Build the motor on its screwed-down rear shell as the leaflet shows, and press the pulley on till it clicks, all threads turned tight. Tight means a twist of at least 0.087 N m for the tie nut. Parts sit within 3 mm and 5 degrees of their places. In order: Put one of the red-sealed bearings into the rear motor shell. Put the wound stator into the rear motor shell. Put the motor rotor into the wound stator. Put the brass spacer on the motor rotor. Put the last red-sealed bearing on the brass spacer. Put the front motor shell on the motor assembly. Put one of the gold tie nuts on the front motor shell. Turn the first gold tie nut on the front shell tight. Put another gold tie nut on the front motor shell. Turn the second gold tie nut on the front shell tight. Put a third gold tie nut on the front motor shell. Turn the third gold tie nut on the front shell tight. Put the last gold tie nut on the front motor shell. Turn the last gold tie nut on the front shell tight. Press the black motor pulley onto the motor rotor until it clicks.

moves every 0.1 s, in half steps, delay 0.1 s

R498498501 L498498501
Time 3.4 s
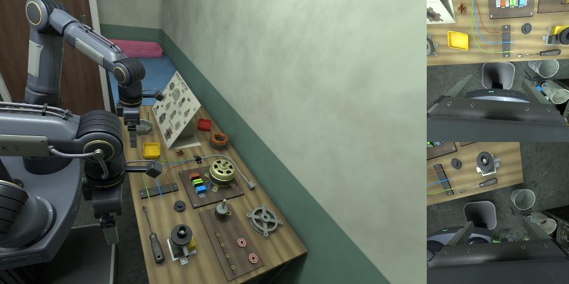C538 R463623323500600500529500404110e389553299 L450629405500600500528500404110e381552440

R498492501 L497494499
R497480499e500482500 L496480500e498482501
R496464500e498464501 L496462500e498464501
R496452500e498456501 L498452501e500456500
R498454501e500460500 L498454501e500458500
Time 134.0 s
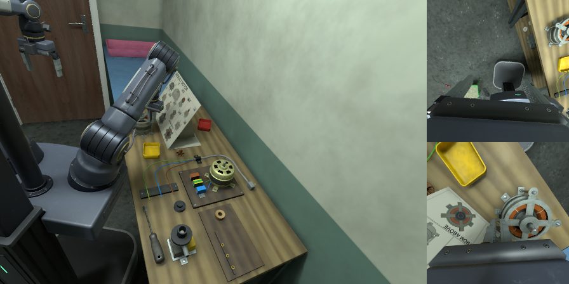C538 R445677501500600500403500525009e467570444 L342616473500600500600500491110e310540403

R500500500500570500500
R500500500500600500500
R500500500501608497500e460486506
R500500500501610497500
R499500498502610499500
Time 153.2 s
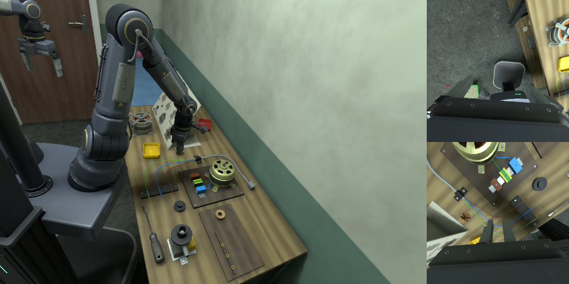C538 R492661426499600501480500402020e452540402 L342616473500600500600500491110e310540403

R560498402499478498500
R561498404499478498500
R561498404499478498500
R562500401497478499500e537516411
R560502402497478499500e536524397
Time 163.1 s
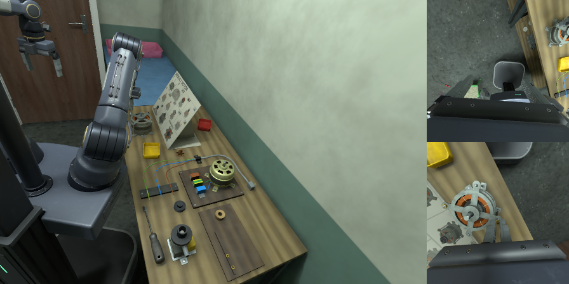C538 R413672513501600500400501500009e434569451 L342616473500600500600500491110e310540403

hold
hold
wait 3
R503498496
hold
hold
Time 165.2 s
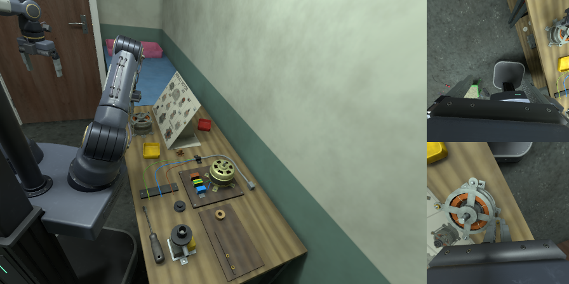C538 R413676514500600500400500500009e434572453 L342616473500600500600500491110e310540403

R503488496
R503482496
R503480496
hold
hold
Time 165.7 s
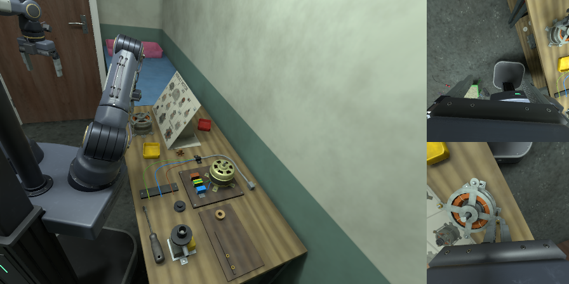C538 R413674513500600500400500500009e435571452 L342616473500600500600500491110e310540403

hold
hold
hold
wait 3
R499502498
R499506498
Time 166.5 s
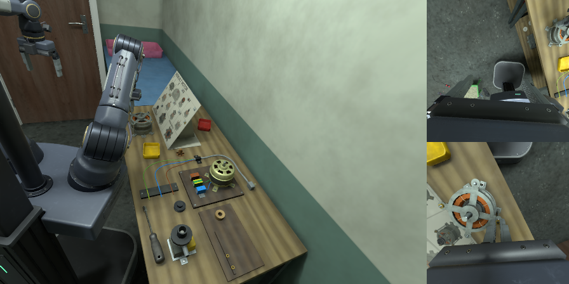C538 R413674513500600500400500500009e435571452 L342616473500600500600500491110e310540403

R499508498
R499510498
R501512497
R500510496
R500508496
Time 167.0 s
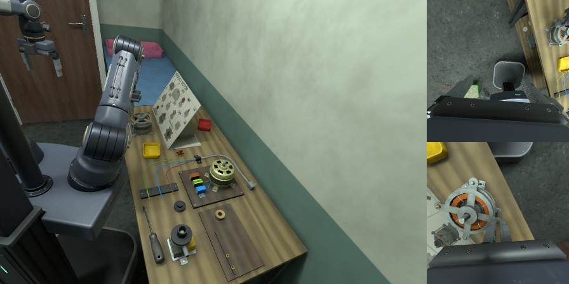C538 R413676514500600500400500500009e434572453 L342616473500600500600500491110e310540403

hold
hold
R500502496e491500500
R500496496
R500488496
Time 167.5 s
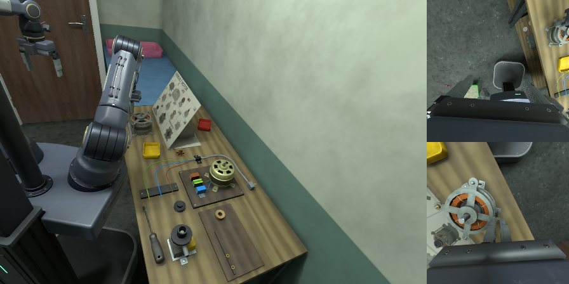C538 R413676514500600500400500501009e434572453 L342616473500600500600500491110e310540403

R500482496
R500480496
hold
hold
hold
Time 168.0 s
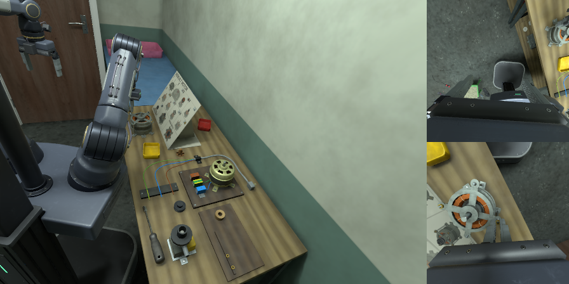C538 R413673513500600500400500500009e434571452 L342616473500600500600500491110e310540403

hold
hold
hold
R500500500
hold
hold
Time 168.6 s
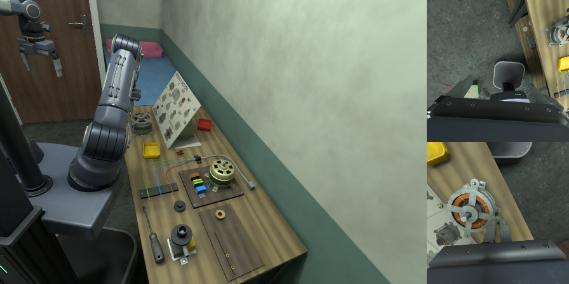C538 R413674514500600500400500500009e433571452 L342616473500600500600500491110e310540403

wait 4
R503500496
R503504496
R503508498
R501510497
R501510497
R501512497
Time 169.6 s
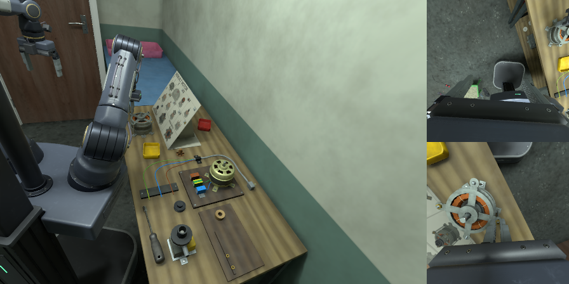C538 R413675514500600500400500500009e434572453 L342616473500600500600500491110e310540403

hold
hold
hold
R503502496
R502498495
R502496495
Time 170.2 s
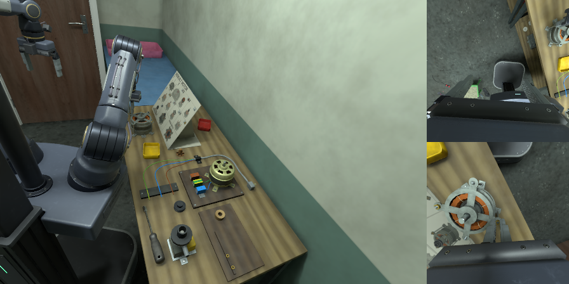C538 R413676514500600500400500500009e434572453 L342616473500600500600500491110e310540403

hold
R502502495
R502508495
hold
hold
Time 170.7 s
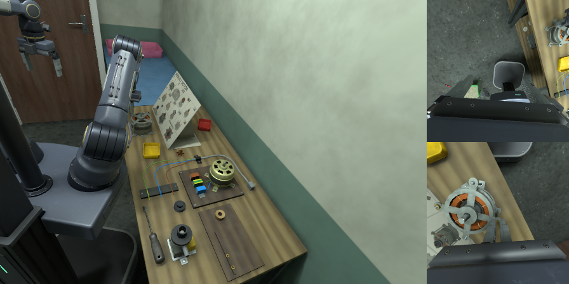C538 R413676514500600500400500501009e434572453 L342616473500600500600500491110e310540403

R502508495499546498500
R502508495500592500500
R502508495500610500500
R502508495499612498500e457502497
R500508496499612498500e454504496
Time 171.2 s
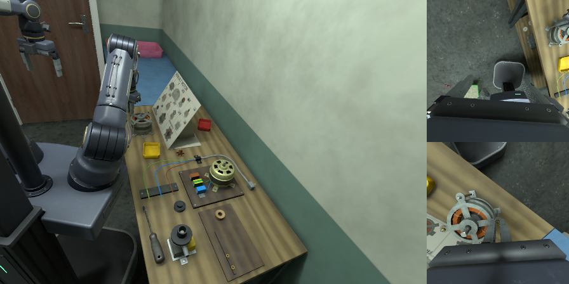C538 R413676514500600501414499552009e429571452 L342616473500600500600500491110e310540403

R500508496500610500500e460506497
R500508496500614500500e460506497
R500508496500612500500e460508497
R500508496500612500500e460510497
R498508497500612500500e460512497
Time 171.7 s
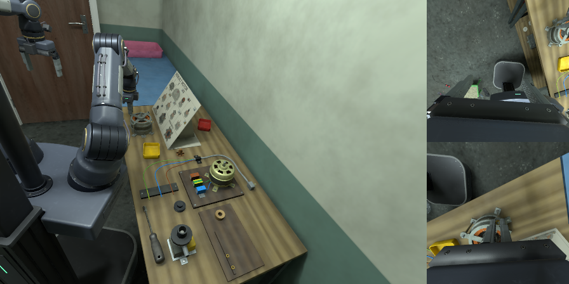C538 R414676513500600501502499600009e419571450 L342616473500600500600500491110e310540403

R498508497500610500500e462514498
R498508497500612500500e462516498
R498508497500612500500e460518497
R498508497500612500500e461520499
R498508497500610500500e464520497
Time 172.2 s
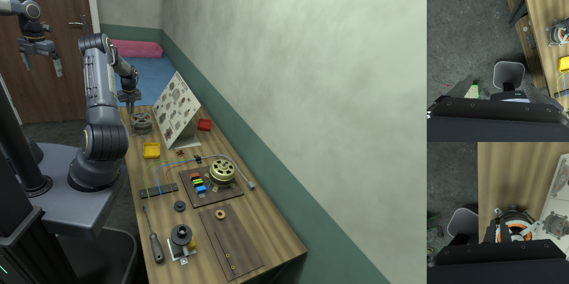C538 R413676513500600500588500547009e408574448 L342616473500600500600500491110e310540403

R499508498500610500500e465522499
R499508498500612500500e465522499
R499508498500612500500e467524498
R499508498500610500500e467526498
R501508497500610500500
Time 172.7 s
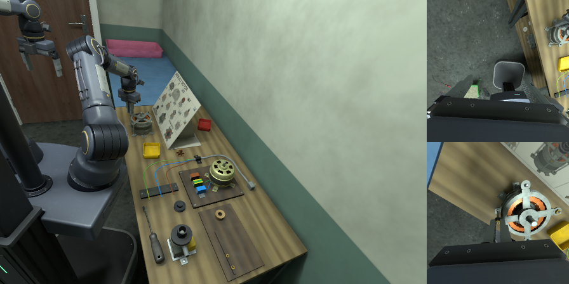C538 R413676513500600500585500448009e399578447 L342616473500600500600500491110e310540403

R501508497499612498500
R501508497499614498500
R500508496502612499500e469530497
R500508496502612499500
R500508496500612500500
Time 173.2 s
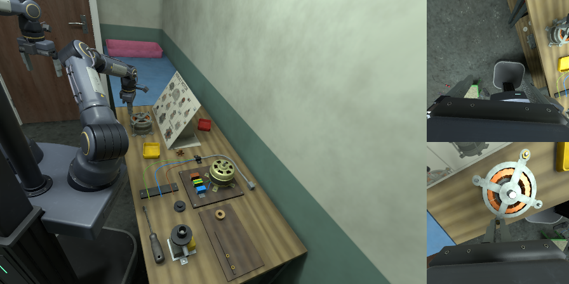C538 R413676514500600500498500400009e392584446 L342616473500600500600500491110e310540403

R500508496498604501500
R500508496498566501500
R500508496499524498500
hold
hold
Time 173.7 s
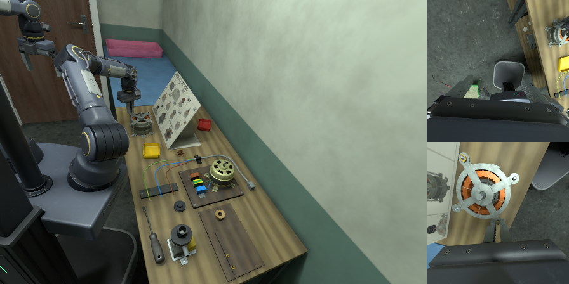C538 R413676514500600500433501426009e388588445 L342616473500600500600500491110e310540403

R499508494498500501510
R499508494498500501508
hold
R500506496
R502498499501492502500e498504501
R502498499501454502500
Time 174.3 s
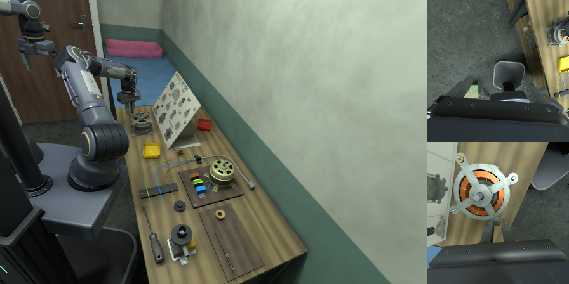C538 R413677513500600500433500426017e388588446 L342616473500600500600500491110e310540403

R501498497500416500500
R502498499500396500500
R502498499501394502500e521482504
R502498499501394502500
R503498496500394500500
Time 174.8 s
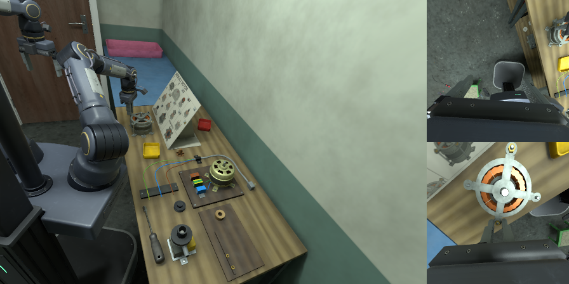C538 R413677514500600500500500400017e392584446 L342616473500600500600500491110e310540403

R503498496500392500500
R501498497498394501500e526484506
R502498499498396501500
R502498499500392500500
R502498499500394500500
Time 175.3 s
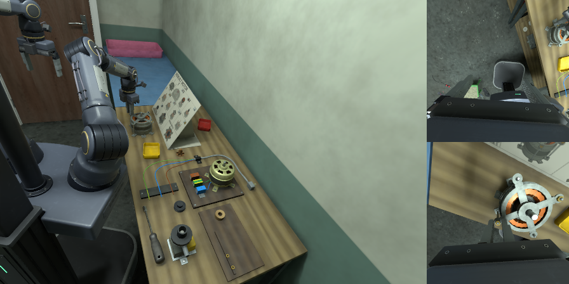C538 R413677513500600500584500446017e399579447 L342616473500600500600500491110e310540403

R501498497500394500500e529488507
R502500499501396502500
R502498499499394503500
R503498498500394500500e532492508
R501498497500394500500
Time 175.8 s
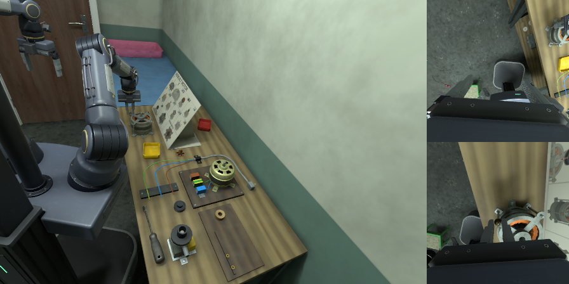C538 R413677513500600500591500543017e408574449 L342616473500600500600500491110e310540403

R500498496500394500500
R502498499500394500500
R502500499500394500500e532498508
R502498499500394500500
R501498497498396501500
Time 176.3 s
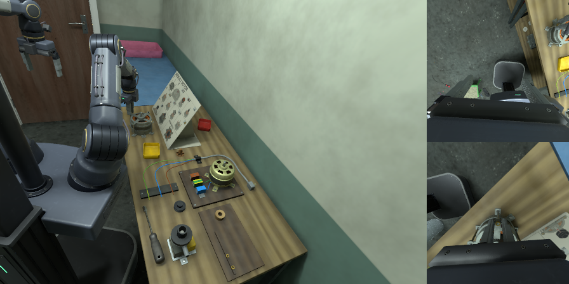C538 R413677514500600500511500599017e417572450 L342616473500600500600500491110e310540403

R502498499498396501500
R502498499500396500500e531500506
R501500497501394502500
R501500497501392502500
R502498499500400500500e529506507
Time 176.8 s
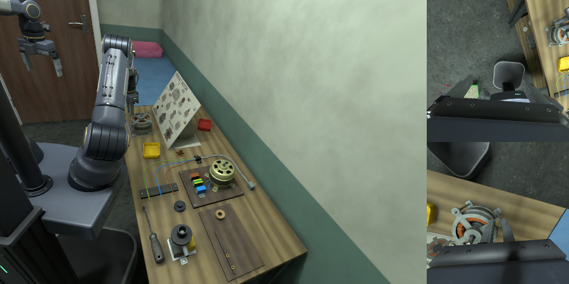C538 R413677513500600500423500564017e427572452 L342616473500600500600500491110e310540403

R502498499500440500500
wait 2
R501498497500500500500
hold
R501498497500500500483
hold
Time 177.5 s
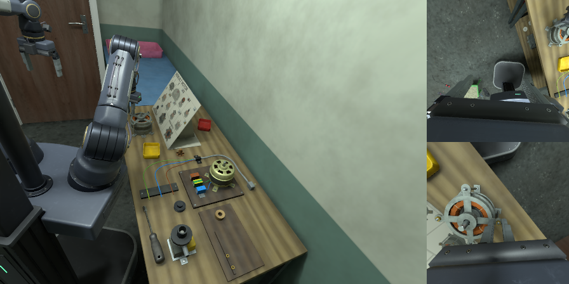C538 R413677514500600500402500521017e431572453 L342616473500600500600500491110e310540403

hold
hold
R503500496500508500500
R503500496500548500500
R501500497500588500500
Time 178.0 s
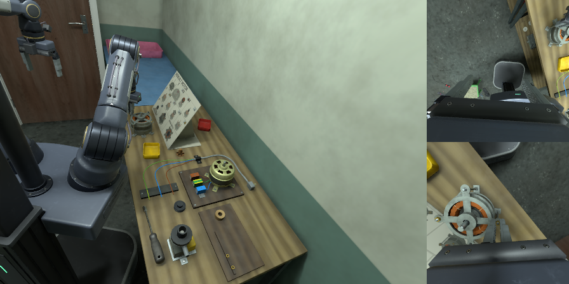C538 R413677514500600500403500523009e431572453 L342616473500600500600500491110e310540403

R501500497500606500500e461500496
R501500497500612500500
R501500497499610498500
R501500497499610498500
R501500497500612500500e458506494
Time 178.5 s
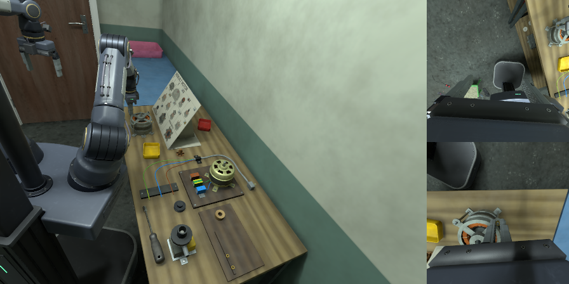C538 R413677514500600500462500592009e423572451 L342616473500600500600500491110e310540403

R501500497502612499500
R501500497501610497500
R501500497499610498500
R499500498500608500500
R499500498500610500500e461514496
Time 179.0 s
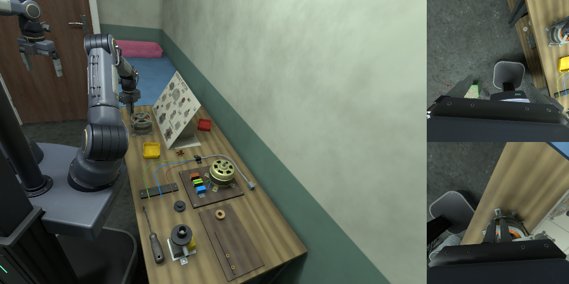C538 R413677513500600500561500579009e412573449 L342616473500600500600500491110e310541403

R499500498500612500500
R499500498502610499500
R499500498502608499500
R501500497500608500500e464522497
R501500497500610500500
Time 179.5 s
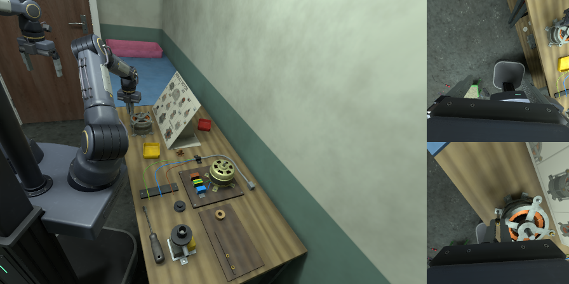C538 R413677513500600500599500486009e403576448 L342616473500600500600500491110e310540403

R501500497500612500500
R501500497500608500500
R501498497499608498500e470526496
R501498497499610498500
R501500497500612500500
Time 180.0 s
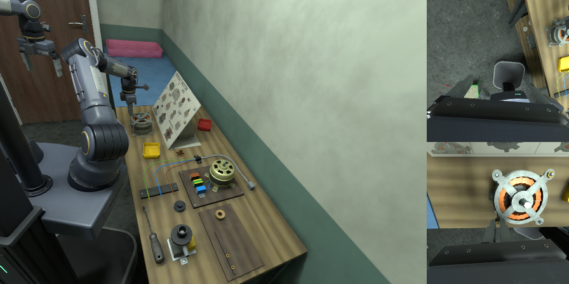C538 R413677514500600500539500408009e394582447 L342616473500600500600500491110e310540403

R501500497502610499500e477524499
R501498497499602498500
R501498497500564500500
R500498496500522500500
hold
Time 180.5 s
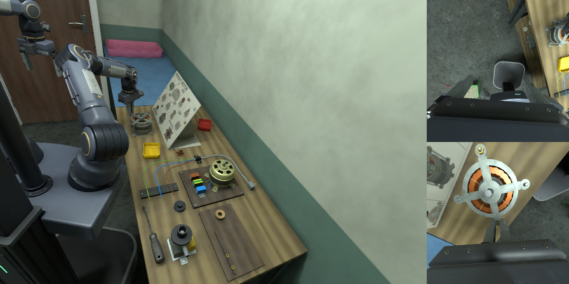C538 R413677514500600500451500413009e389587446 L342616473500600500600500491110e310540403

hold
R500498496500498500510
R500498496500498500508
hold
hold
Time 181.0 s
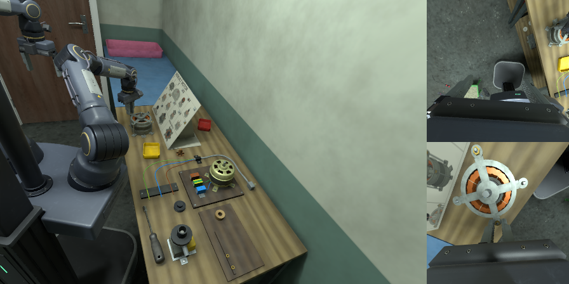C538 R413677513500600500450500413019e389587446 L342616473500600500600500491110e310540403

R502500499500492500500
R502500499500456500500e507498505
R503498498500416500500
R503498498500398500500
R502498499498394501500e524482505
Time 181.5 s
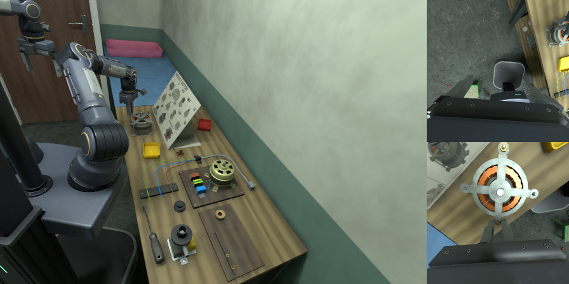C538 R413677513500600500490500400017e390585446 L342616473500600500600500491110e310540403

R502498499498394501500
R502498499501394502500
R501498497501394502500e525482504
R501498497500394500500
R501498497500392500500
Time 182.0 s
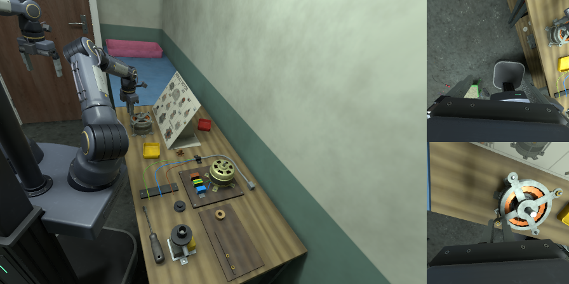C538 R413677513500600500579500438017e397580447 L342616473500600500600500491110e310540403

R502498499498394501500
R503500498498392501500e530490508
R502500499500392500500
R501498497500392500500
R501498497500396500500
